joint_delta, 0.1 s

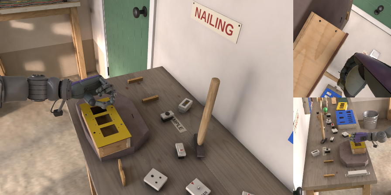R joints -12 70 37 -109 -35 33, 723 -9 136, 51 -84 -15, 86 52 2, 0, tips 18 42 102, 20 51 102, 5 41 112, -8 30 73, -17 28 65. Torso joints 677. Base. Camera 543 -547 601, 37 69 -62, 89 -45 3

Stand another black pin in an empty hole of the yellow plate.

R542498499462536528500t500502499i501498498m501503502r500500499l501500500 B500500500
